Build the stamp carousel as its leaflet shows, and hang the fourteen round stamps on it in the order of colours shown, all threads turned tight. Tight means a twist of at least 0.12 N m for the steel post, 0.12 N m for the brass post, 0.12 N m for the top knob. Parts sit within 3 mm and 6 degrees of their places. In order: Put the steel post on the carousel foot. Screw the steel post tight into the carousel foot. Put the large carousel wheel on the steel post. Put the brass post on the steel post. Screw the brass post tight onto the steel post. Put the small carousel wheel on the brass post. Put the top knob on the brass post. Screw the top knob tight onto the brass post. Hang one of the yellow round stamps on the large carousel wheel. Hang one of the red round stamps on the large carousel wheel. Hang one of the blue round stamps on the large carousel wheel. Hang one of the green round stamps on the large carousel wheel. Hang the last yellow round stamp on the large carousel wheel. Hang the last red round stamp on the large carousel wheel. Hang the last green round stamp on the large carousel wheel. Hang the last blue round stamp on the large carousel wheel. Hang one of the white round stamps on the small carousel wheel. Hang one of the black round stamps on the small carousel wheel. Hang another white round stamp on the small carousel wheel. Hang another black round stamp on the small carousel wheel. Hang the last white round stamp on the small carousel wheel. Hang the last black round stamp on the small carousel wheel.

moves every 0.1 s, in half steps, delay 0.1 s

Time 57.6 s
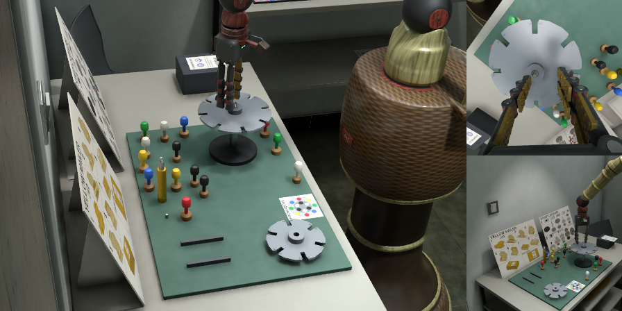C536 R507734631499600500456500410047e583596654

R425506406498478500500
R426506408498478502500
R430504409500476502500
R430502409498476502500
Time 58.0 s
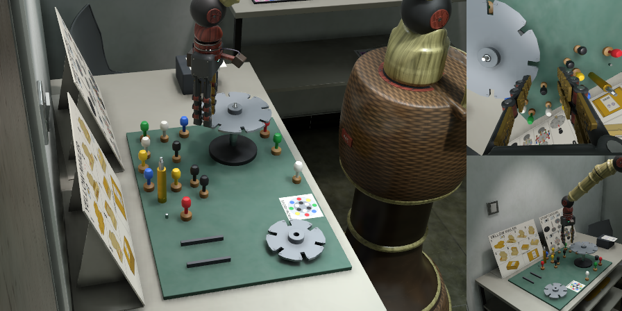C536 R492735612500600500470500405047e571604644

R426502408498476502500
R426504410498478502500
R428506411498478502500
R441504427498482502500
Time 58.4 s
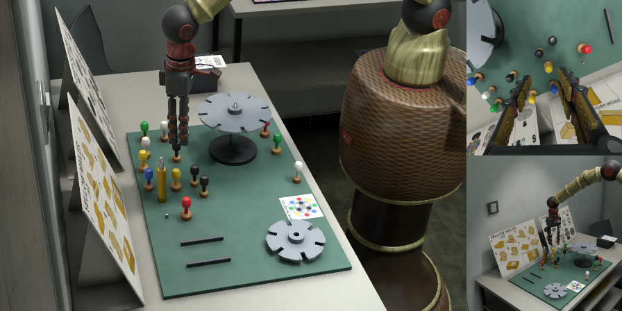C536 R477737594500600500486501401047e560616634

R458500448498486502500
R478496474
hold
hold
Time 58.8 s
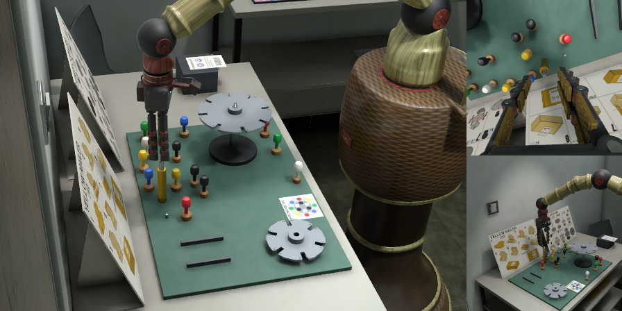C536 R468738581500600500496500400047e554626627

hold
hold
hold
R502500502
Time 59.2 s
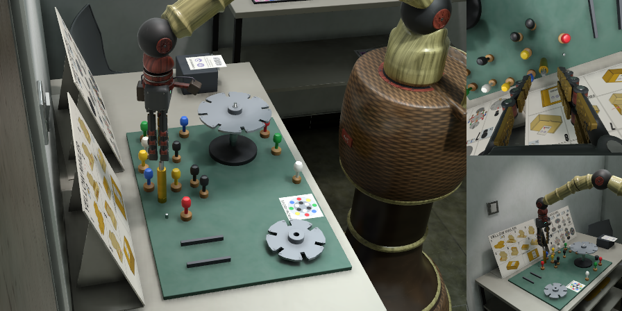C536 R468738581500600500496500400047e554626627

R502510502
R502524502
R502544502500498500500
R501560504
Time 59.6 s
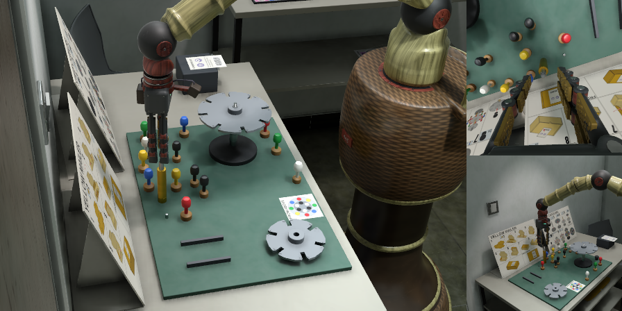C536 R468740581500600500496500400047e553627627

R503570505
R503566505
R505552505
R503536505500500502467
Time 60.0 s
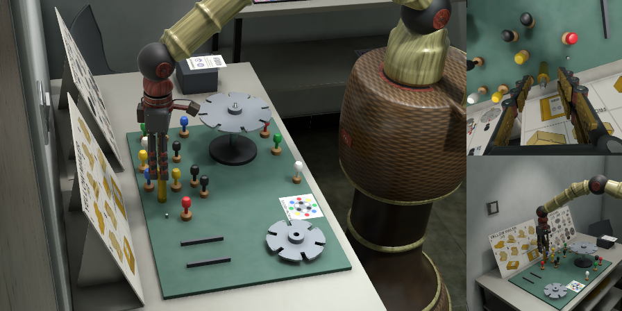C536 R468754581500600500497500400047e550634625

R502518502
R504508503
hold
hold
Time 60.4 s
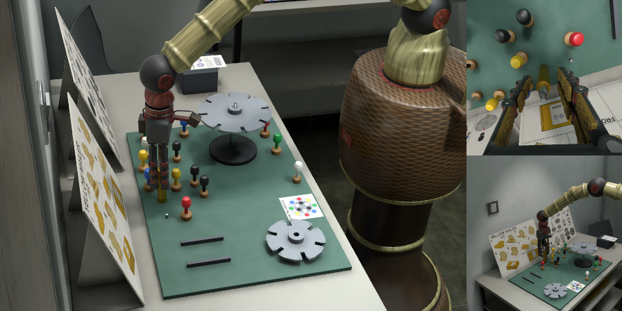C536 R468759582499600500497500400047e549637625

hold
hold
hold
hold
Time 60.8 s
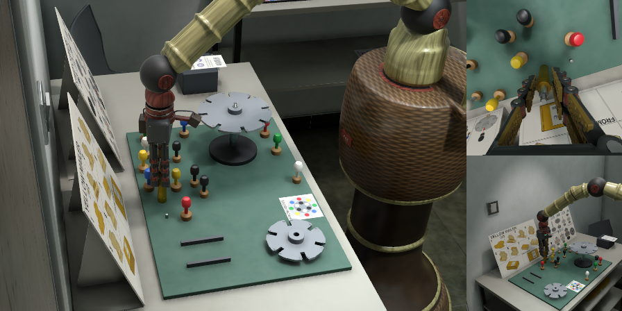C536 R468759582499600500497500400023e549637625

hold
R502480502500490500500
R501460504500478500500
R507426509500456500500
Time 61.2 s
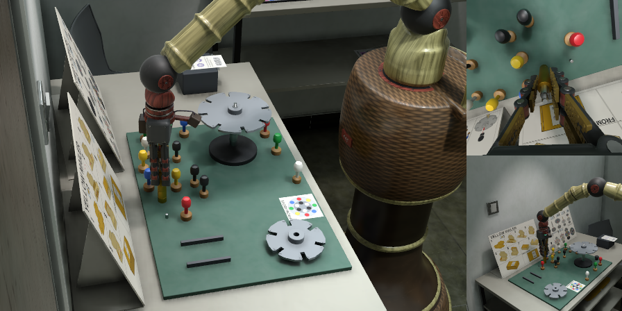C536 R468759582500600500499500400020e549636625

R515404519500440500500
R530396540498426500500
R547410561500422498500
R560428577500424498500
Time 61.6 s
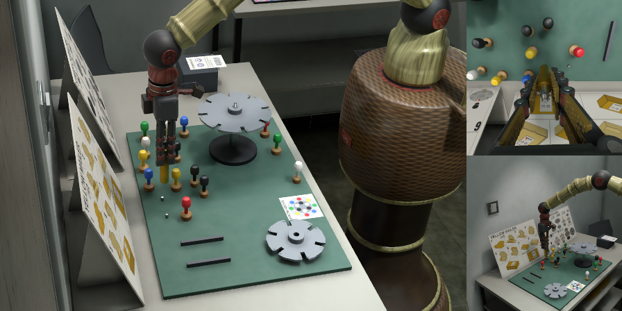C536 R470743585499600500536500407020e555625629

R565440582500426498500
R569446587500428498500
R569448587500428498500
R568446587502428498500
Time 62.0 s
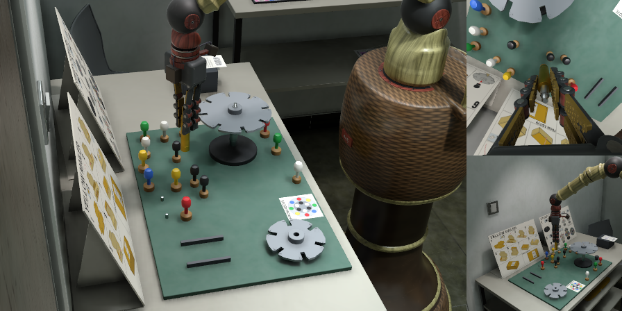C536 R483731601499600499577500437020e567609639

R568446587502428498500
R568448587502428498500
R570456589500428498500
R570472589500428498500
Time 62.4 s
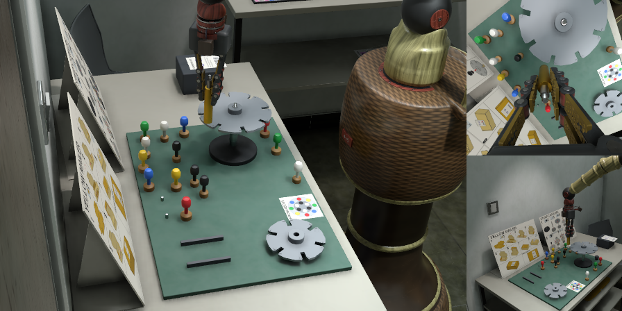C536 R496721617499600500598501481020e581596650

R568488587500432498500
R553502570502446498500
R537506547502464500500
R517504521500482500500
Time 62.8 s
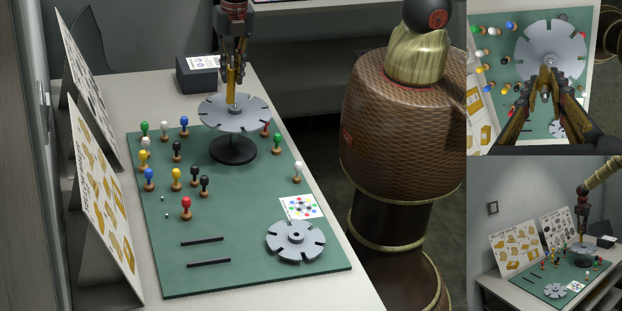C536 R509718634500600499596501526020e593590658

R507500507
hold
hold
hold
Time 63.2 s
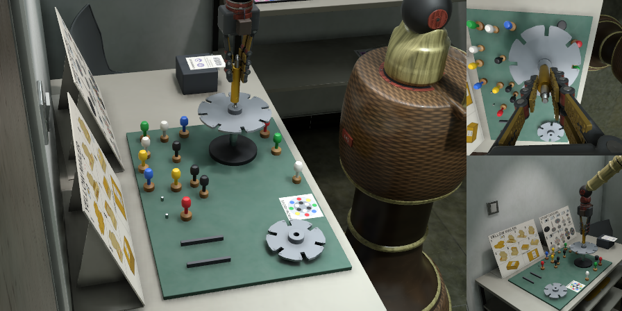C536 R511719636500600499594500534020e594589659

R504498503
R503502505
R503506505
R502508502
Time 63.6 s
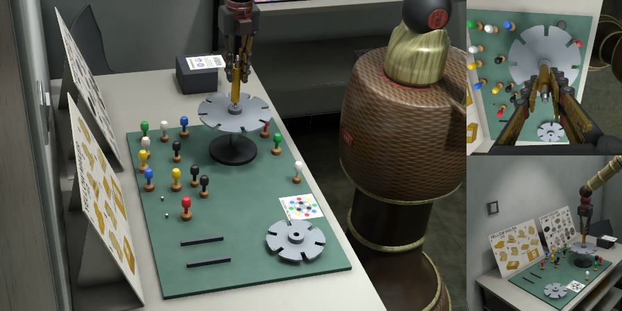C536 R511719636500600499594501534020e594589659

R502510502
R502510502
R502510502
R502508502
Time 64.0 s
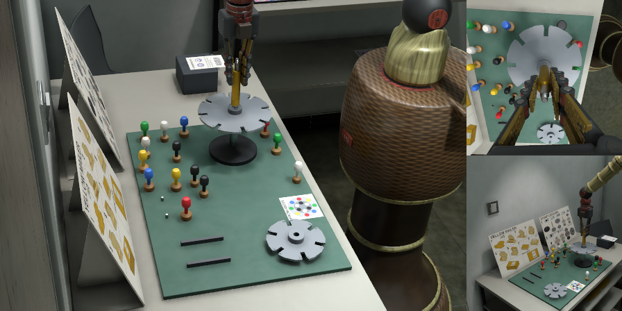C536 R511722636500600499594500534021e593590659

R501496504
hold
hold
hold
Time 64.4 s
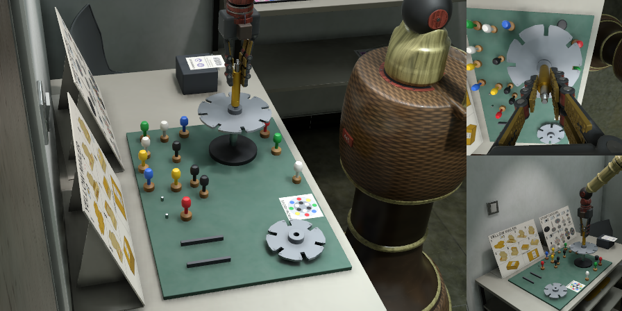C536 R512722636500600499594500534020e593590659

hold
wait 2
R501498504502504500500
R501498504502524500500
R501498504502550500500
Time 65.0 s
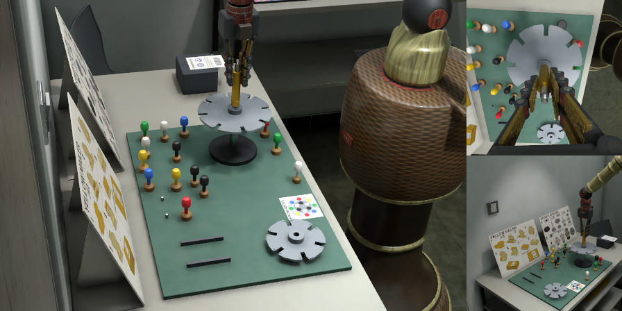C536 R512722636500600499594500533020e593590659

R501498504500582500500
R501498504500606500500
R501498504500620500500
R501498504500622500500
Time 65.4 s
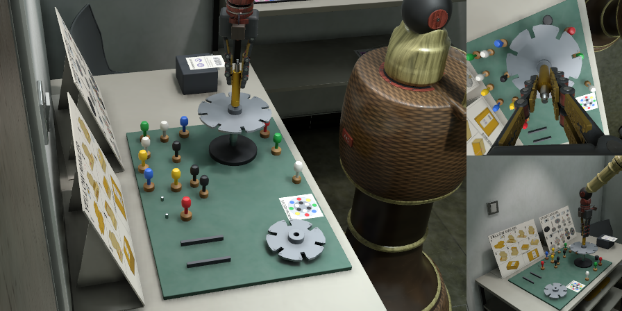C536 R512722636500600500599500484020e593590659

R501498504502622500500
R502498502502622498500
R502498502500622500500
R502498502500622500500
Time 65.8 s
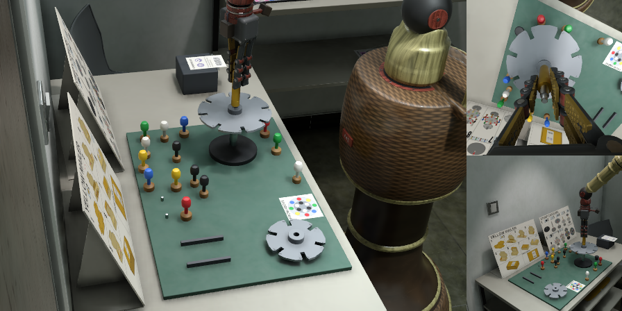C536 R512722636500600500555500416020e592590658

R501496504500622500500
R502496502502622500500
R502496502502620500500
R502496502502620500500
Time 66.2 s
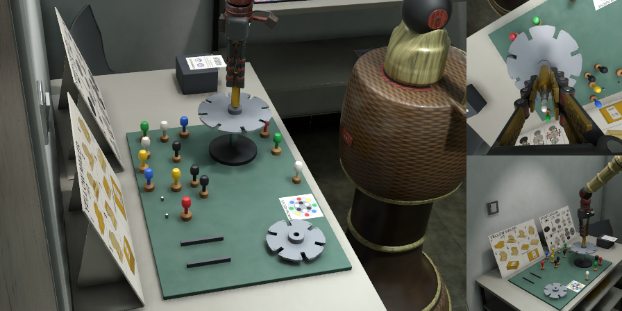C536 R512722636500600500474500403020e592590659

R501496504500620500500
R501496504502620500500
R502496502502620500500
R500496502502620500500
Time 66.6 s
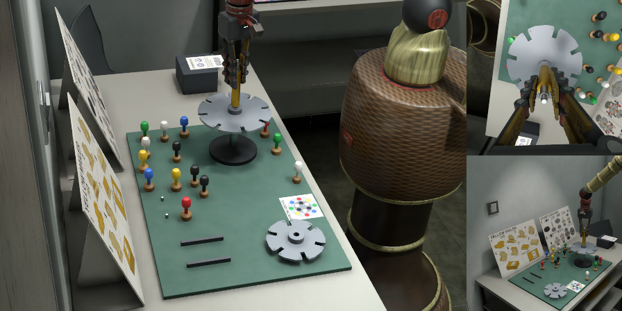C536 R512722636500600500412500453020e593590659

R500496502502622500500
R499496504500622500500
R499496504502620502500
R499496504500618502510
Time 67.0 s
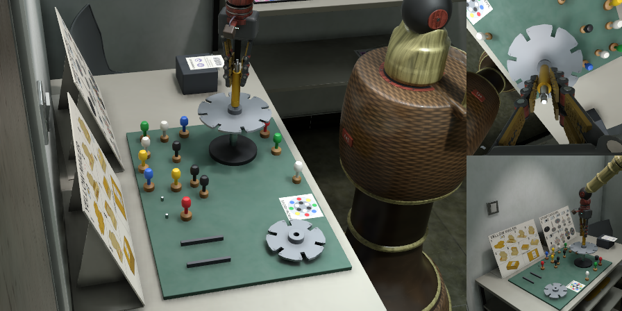C536 R512722636501600500406500534020e592590658

R499496504502600500500
R499496504500576500500
R499496504500542500500
R501496504500516502500
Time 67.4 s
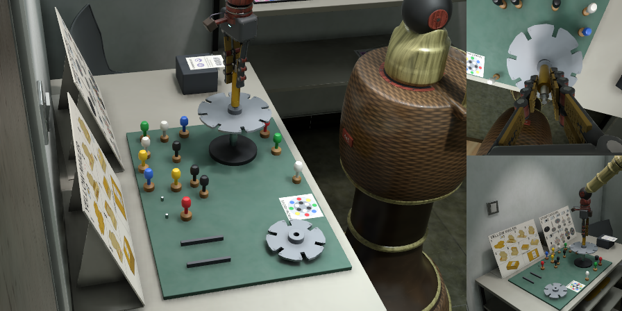C536 R512722636501600500449500586020e592590658

hold
hold
hold
R502498502
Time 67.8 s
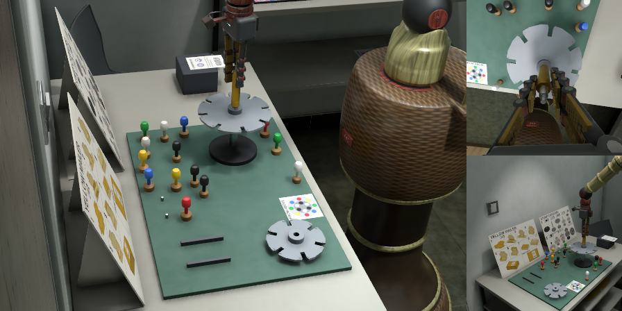C536 R511722636500600500456500590026e593590659

hold
hold
hold
R502496502500476500500
R502496502500448500500
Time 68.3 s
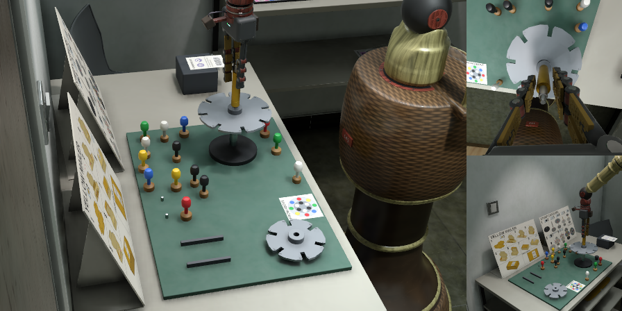C536 R511722636500600500455500589030e593590659

R502498502500416500500
R502498502498394500500
R502498502498382500500
R502496502498378500500
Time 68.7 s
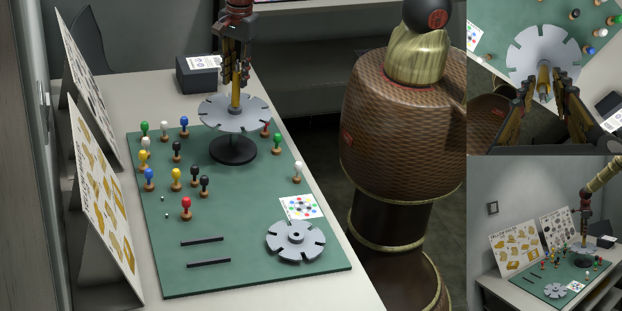C536 R511722636500600500412500547030e592590658

R502496502500378500500
R502496502500378500500
R502498500498380500500
R502498502498380500500
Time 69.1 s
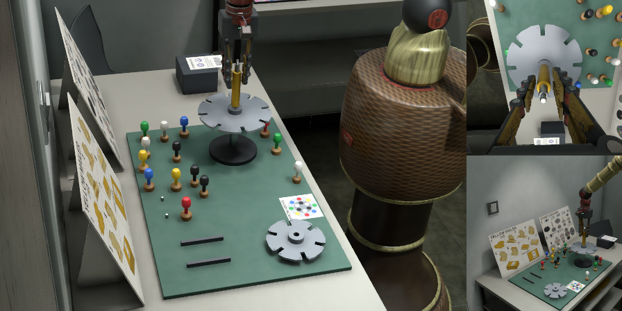C536 R511722636500600500406500466030e592590658

R502498502498380500500
R502496502500378500500
R502496502500378500500
R502496502498378500500
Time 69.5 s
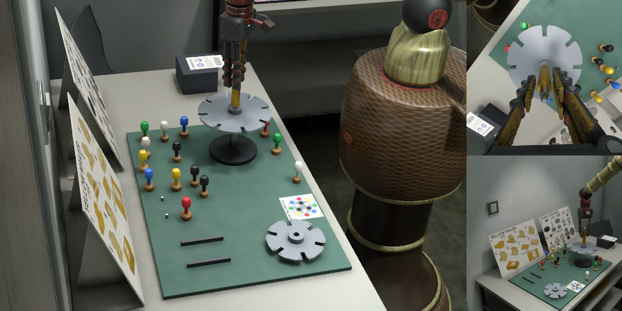C536 R512722636500600500462500408030e592590658

R502496502498380500500
R502498502498380500500
R502498502500378500500
R502498502500378500500
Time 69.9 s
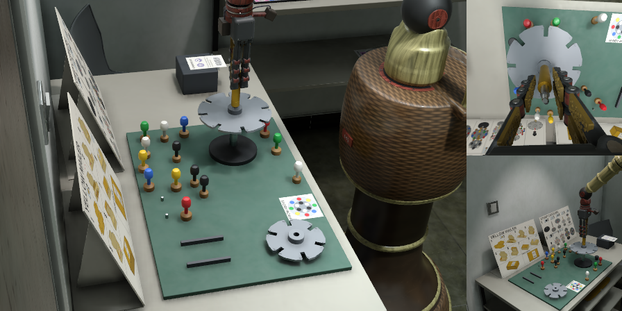C536 R512722636500600500543500410030e592590658

R502496502498378500500
R502496502498380500500
R502496502498380500500
R502498502498380500500
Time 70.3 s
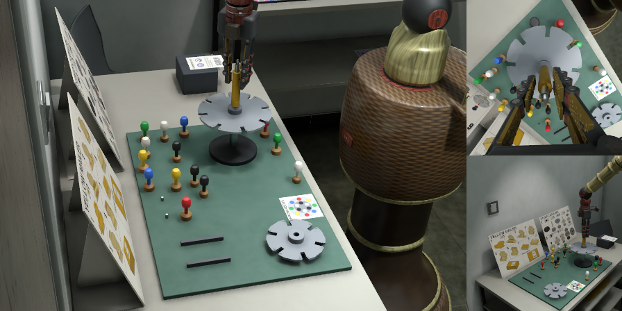C536 R511722636500600500596500471030e592590658

R502498502498378500500
R502498502500378502500
R502496502500378502500
R502496502498380500500
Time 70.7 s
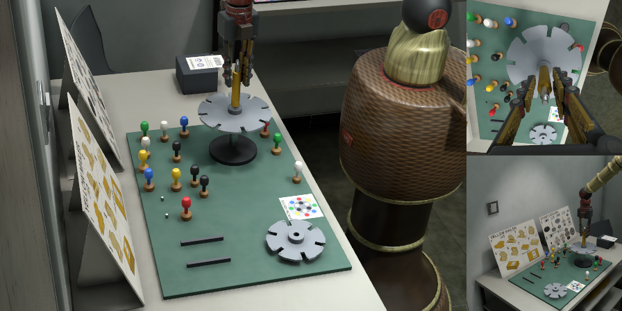C536 R511722636500600500586500552030e592590658

R502496502498380500500
R502498502498382500488
R502498502500400500500
R502496502500426500500
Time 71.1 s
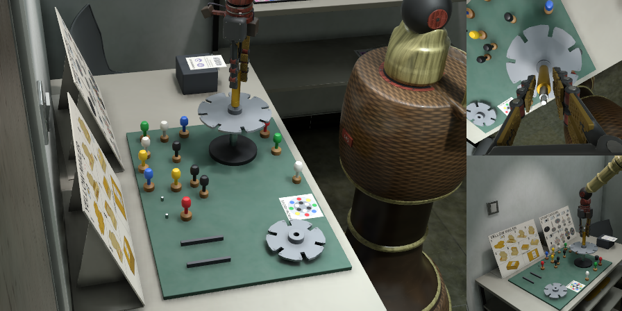C536 R511722636500600500521500598030e592590658

R502496500500458500500
hold
R502498502
hold
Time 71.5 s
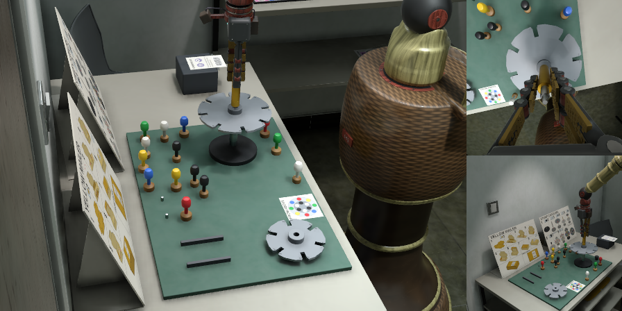C536 R512722636500600500495500600021e592590658

hold
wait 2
R501498504500524502500
R501498504500552502500
R501498504500586500500
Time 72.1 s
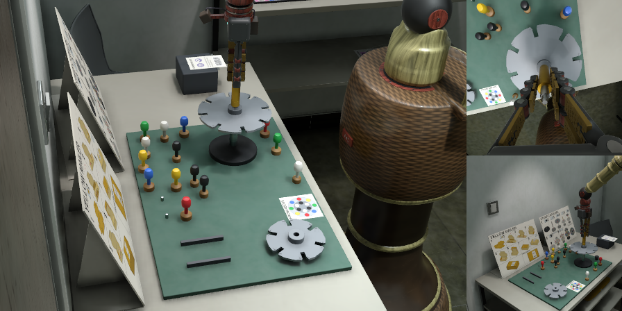C536 R512722636500600500500500600021e592590658

R501498504500608500500
R501498504500620500500
R501496504502622500500
R502496502502622500500
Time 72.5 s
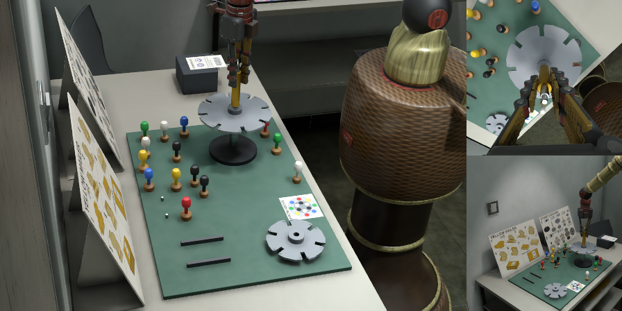C536 R512722636500600500562500578021e593590659

R502496502502620500500
R502496502500620500500
R502496502500620500500
R502496502500622500500
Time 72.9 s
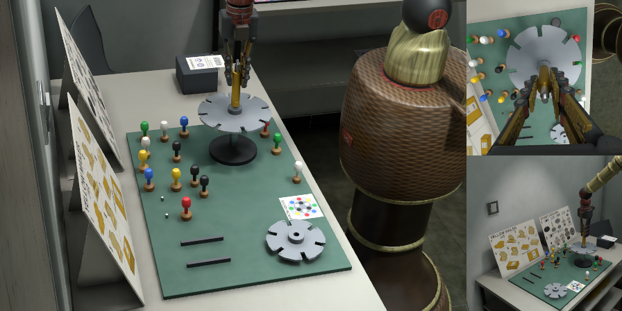C536 R512722636500600500600500507021e593590658

R502496502502622500500
R502496502502622500500
R502496502500620500500
R502496502500620500500
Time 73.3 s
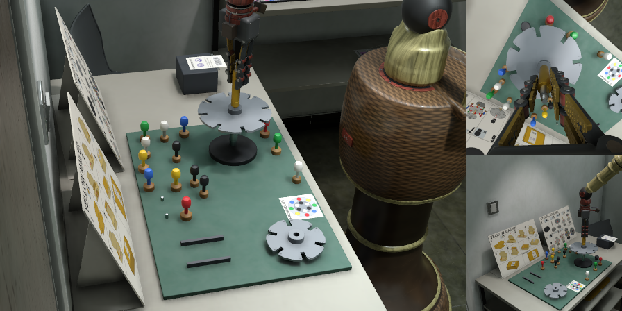C536 R512722636500600500572500430021e593590658

R501496504500622500500
R500496502500622500500
R500496502502620500500
R500496502502620500500
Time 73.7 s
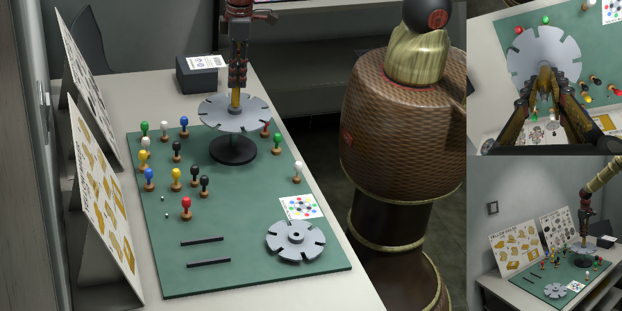C536 R512722636500600500497500400021e592590658

R502496502502622500500
R501496504500622502500
R501496504500620502500
R502496502500620500500
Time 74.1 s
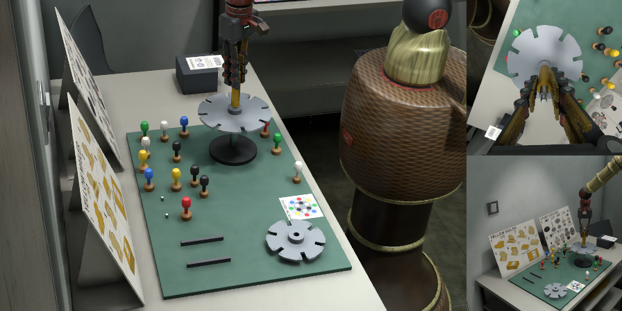C536 R512722636500600500424500435021e592590658

R500496502502622500500
R500496502502622500500
R502496502502620502500
R501496504500620502500
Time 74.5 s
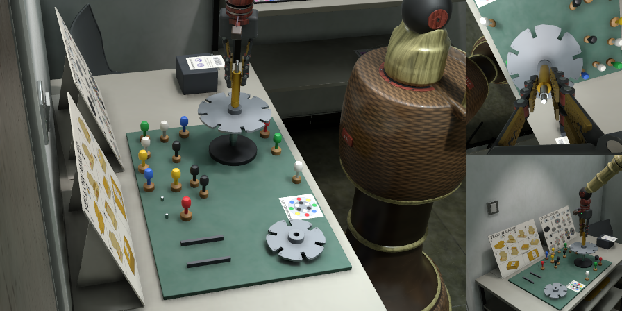C536 R512722636500600500401500513021e592590658

R499496504500618500510
R499496504500600500500
R499496504502576500500
R501496504502542502500
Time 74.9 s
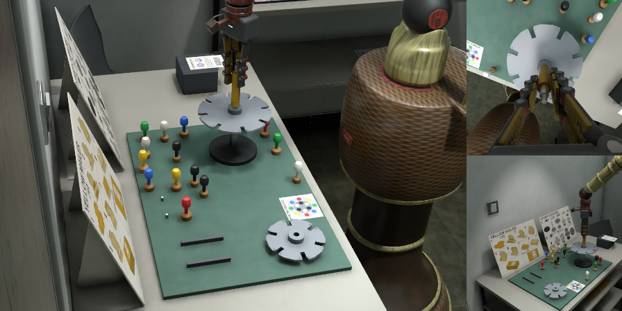C536 R512722636501600500439501579021e592590658

hold
R502498502500502500500
hold
hold
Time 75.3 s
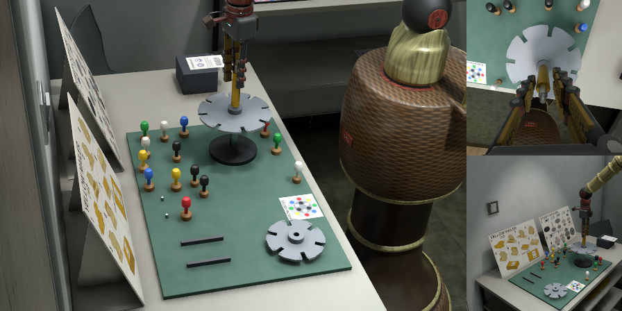C536 R511722636500600500455500589031e593590658

hold
hold
R504496503500476500500
R504496503498448500500
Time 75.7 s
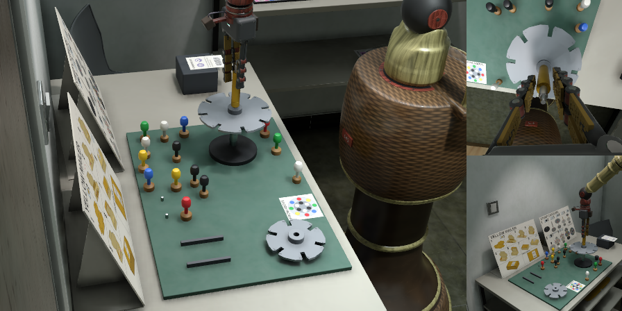C536 R511722636500600500454500589031e592590658

R502496502498414500500
R502498502498394500500
R502498502500382500500
R502498502500380500500
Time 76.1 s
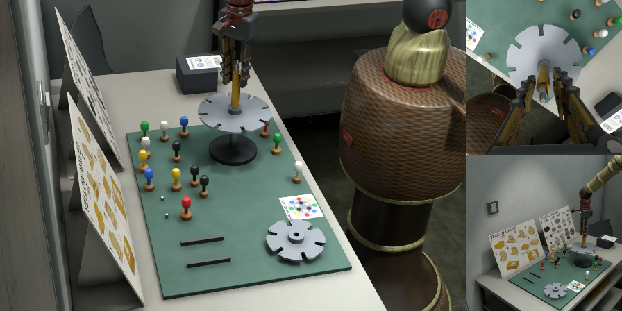C536 R512722636500600500411500546031e592590658

R502496502498378500500
R502496502498378500500
R502496502498378500500
R502498502498380500500
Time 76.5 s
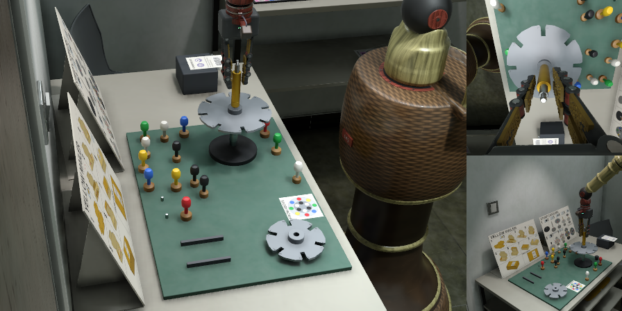C536 R511722636500600500406500465031e592590658

R502498502498380500500
R502498502500380500500
R502496502500378502500
R502496502498378500500
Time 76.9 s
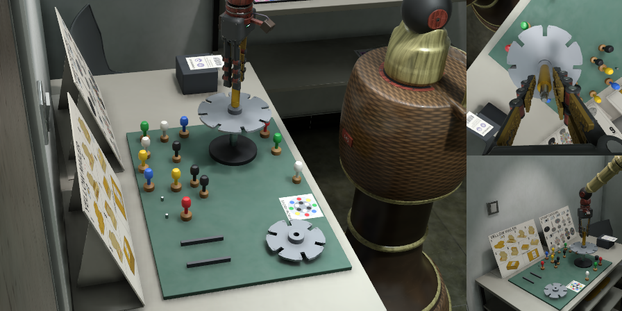C536 R511722636500600500463500407031e592590658

R502496502498380500500
R502498502500380500500
R502498502500378500500
R502498502498378500500
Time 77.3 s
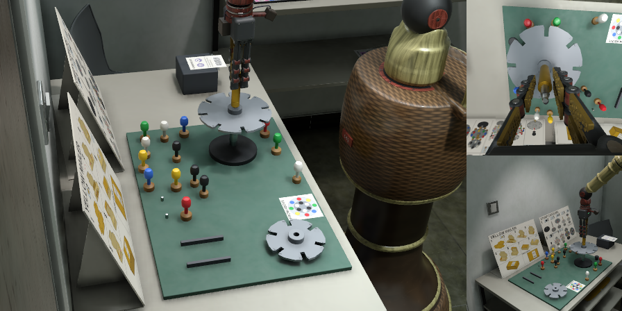C536 R511722636500600500544500410031e593590658

R502496502498380500500
R502496502498380500500
R502496502500378500500
R502498502500378500500
